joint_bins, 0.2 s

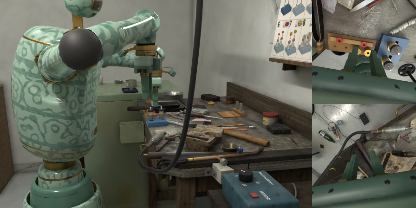R joints 123 65 -88 131 -113 123 -144, 386 -260 197, 0 0 -100, 19 98 0, 28. L joints 89 46 -76 130 -138 123 46, 401 167 77, -1 0 -100, 11 -99 0, 27. Torso joints 218. Base. Camera 431 -1193 376, -2 98 -22, 100 1 -2

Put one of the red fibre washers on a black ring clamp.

128 128 128 128 128 128 128 64 124 127 125 127 124 125 130 63 128 128 128 128
